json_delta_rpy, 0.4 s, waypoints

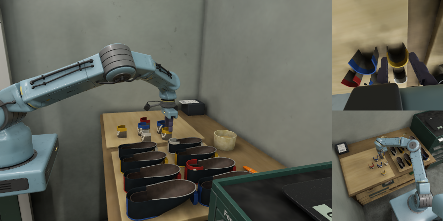R 654 104 65, -1 -1 -100, 2 -100 1, 43. Camera 357 -820 416, 29 92 -28, 96 -29 3

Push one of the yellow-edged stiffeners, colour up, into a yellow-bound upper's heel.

{"arm": {"position": {"x": 0.0, "y": 0.0, "z": 13.0}, "grip": 0.52}}
